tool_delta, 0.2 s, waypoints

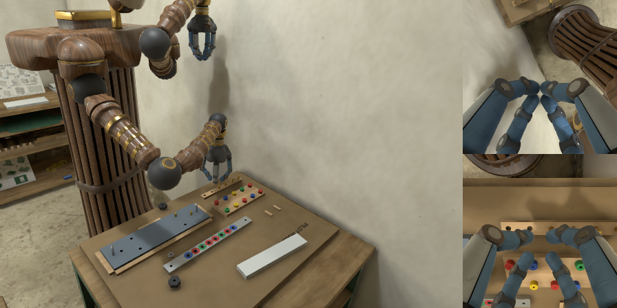R -39 756 1201, -1 100 -1, 100 1 -2, 33, tips 0 -26 179, 26 0 179, 0 26 179, -26 0 179. L -126 245 1445, 0 100 0, -40 0 -92, 10, tips 0 15 179, 14 0 178, 0 -15 179, -14 1 178. Base. Camera 867, 2 46 89, 100 -4 0

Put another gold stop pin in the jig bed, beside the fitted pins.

R517514521499501500500t500500500i500500500m500500500r500500500 L500499500500500500499i500500500m500500500r500500500
